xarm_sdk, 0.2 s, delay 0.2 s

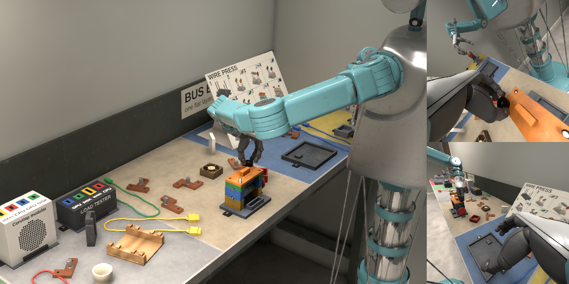R 333 -173 192, -29 50 -82, 87 50 0, 72, tips 15 3 124, 24 90 126, 7 90 125. L 395 275 132, 0 0 -100, 21 98 0, 29, tips 16 -25 124, 24 -69 125, 6 -69 125. Base. Camera -530 1637 1002, 55 -71 -44, -78 -62 1
right.set_servo_cartesian([332.8, -173.2, 192.2, 179.9, -35.1, 120.0])
right.set_gripper_position(641)
right.move_thumb(14.6, 2.8, 124.3)
right.move_index(24.0, 90.4, 125.7)
right.move_middle(6.7, 90.0, 125.3)
left.set_servo_cartesian([395.3, 275.3, 132.2, 179.9, -0.1, 167.9])
left.set_gripper_position(258)
left.move_thumb(16.1, -24.7, 124.4)
left.move_index(24.2, -69.1, 125.0)
left.move_middle(6.3, -68.6, 124.7)
base.move(0.0, 0.0, 0.0)

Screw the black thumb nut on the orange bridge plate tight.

right.set_servo_cartesian([333.0, -173.5, 192.1, 179.9, -35.1, 119.9])
right.set_gripper_position(643)
right.move_thumb(14.7, 2.9, 124.4)
right.move_index(24.0, 91.1, 125.7)
right.move_middle(6.7, 89.9, 125.3)
left.set_servo_cartesian([394.1, 276.1, 133.9, 179.9, -0.1, 210.6])
left.set_gripper_position(274)
left.move_thumb(15.1, -23.7, 124.4)
left.move_index(24.2, -69.6, 125.0)
left.move_middle(6.1, -69.2, 124.7)
